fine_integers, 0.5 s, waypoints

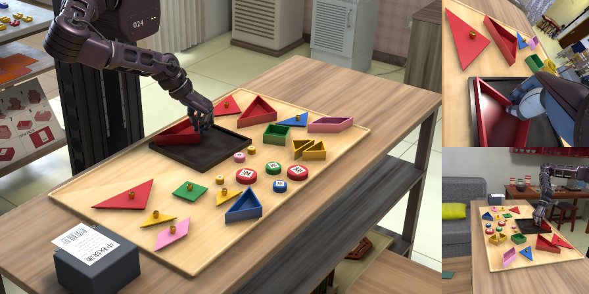R 420 -119 40, -5 -4 -100, 77 64 -6, 1, tips 12 30 105, 21 44 106, 5 45 106, -9 36 47, -18 35 42. Base. Camera 1380 -1233 838, -54 67 -51, 79 62 -1
41982,-11861,3972,-13176,-28225,918,145,1219,3012,10473,2111,4372,10590,497,4462,10553,-885,3623,4684,-1850,3482,4246,0,0,0

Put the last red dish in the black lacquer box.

42111,-11162,6674,-13041,-28292,917,1809,1211,2423,10450,1955,5500,10530,479,5400,10515,-842,3379,5337,-1782,3278,4805,-6,-5,0
